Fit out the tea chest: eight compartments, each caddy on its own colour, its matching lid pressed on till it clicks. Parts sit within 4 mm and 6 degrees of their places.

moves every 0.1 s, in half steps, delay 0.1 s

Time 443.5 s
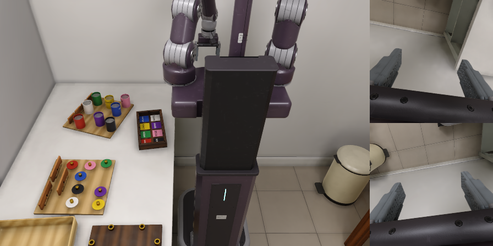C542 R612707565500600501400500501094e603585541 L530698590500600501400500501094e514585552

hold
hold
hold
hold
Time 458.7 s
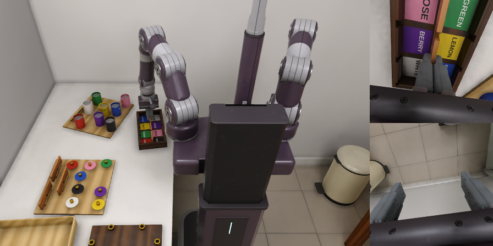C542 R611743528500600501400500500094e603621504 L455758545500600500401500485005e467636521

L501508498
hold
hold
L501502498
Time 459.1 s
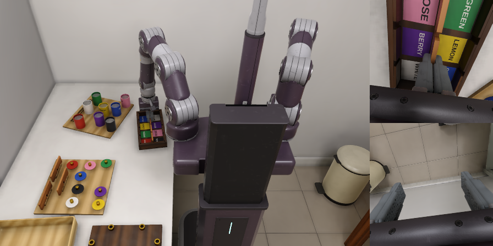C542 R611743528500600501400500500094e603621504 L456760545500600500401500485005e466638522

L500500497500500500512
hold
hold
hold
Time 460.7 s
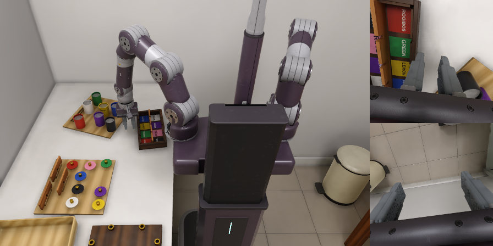C542 R611743528500600501400500500094e603621504 L432748516500600501401501490025e452626499

L425492408497504500504
L426490407497504500500
L426492407499504502500
L428492408499504502500
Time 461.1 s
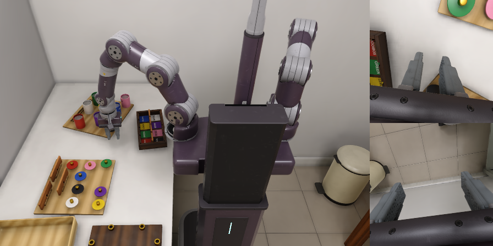C542 R611743528500600501400500500094e603621504 L416746497501600501400501493029e443627485

L426492407499504502504
L427494409497504500500
L427496409497504500500
L427498409499504502500
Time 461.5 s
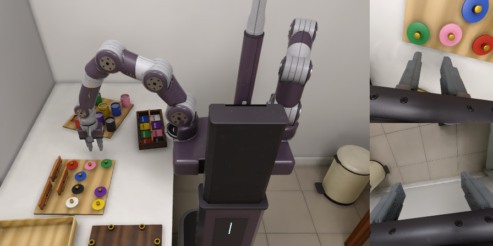C542 R611743528500600501400500500094e603621504 L400745478501600501400501496033e436629472

L426502407499504502504
L427504409499504502500
L429504410498504503500
L436504418498504503500
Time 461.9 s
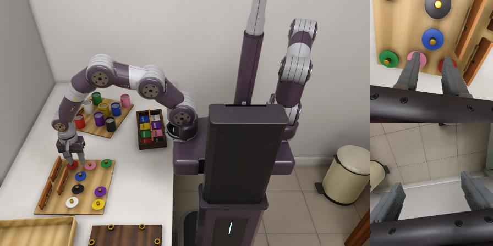C542 R611743528500600501400500500094e603621504 L382745457501600501400501499037e428639458

L445504429
L458504448499502502500
L474504467499502502503
L487500484
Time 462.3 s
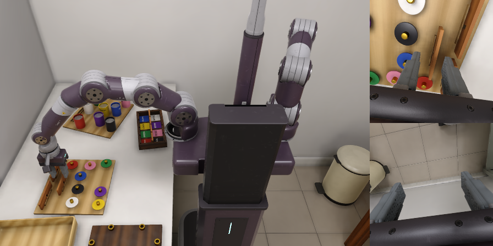C542 R611743528500600501400500500094e603621504 L371746443500600501400500502039e424646452

hold
L500498500
hold
hold
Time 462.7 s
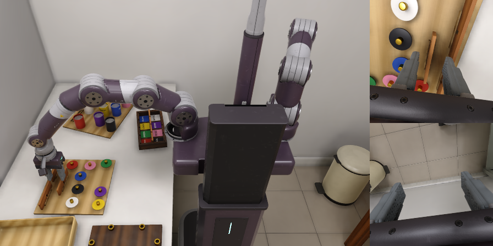C542 R611743528500600501400500500094e603621504 L370747442500600500400500502040e424647452

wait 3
L502498501
hold
L502498501
hold
hold
L502512501500500500485
L502528504500500500477
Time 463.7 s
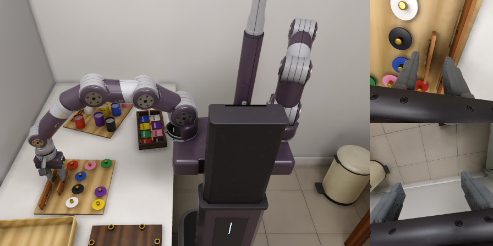C542 R611743528500600501400500500094e603621504 L370748442500600500400500502040e424648452

L502544504
L502548501
L502540501
L503528500500500500500
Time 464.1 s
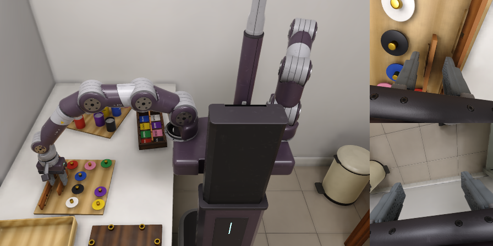C542 R611743528500600501400500500094e603621504 L370757443500600500400500502018e421655452

L503512500
hold
L502498501
L502498501500500500482
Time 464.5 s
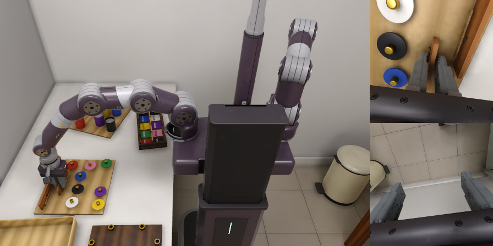C542 R611743528500600501400500500094e603621504 L370759443500600500400500502017e421656452

hold
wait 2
L501494498
L502480501500502500500
L505464503500506500500
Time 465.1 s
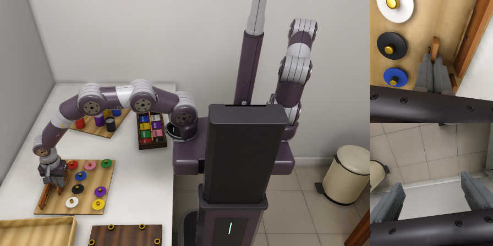C542 R611743528500600501400500500094e603621504 L370759443500600500400500502005e421656452

L520448517500516500500
L539440532500526500500
L558452553500532500500
L575470567501536498500
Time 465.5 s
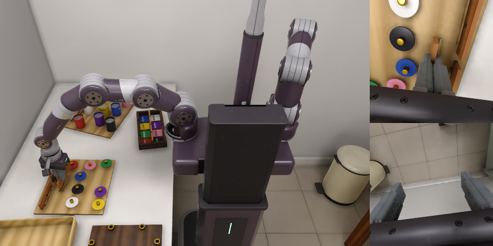C542 R611743528500600501400500500094e603621504 L374750446499600500401499513005e425645454

L583484573501538498500
L585492574501538498500
L586496575501540498500
L585496574501540498500
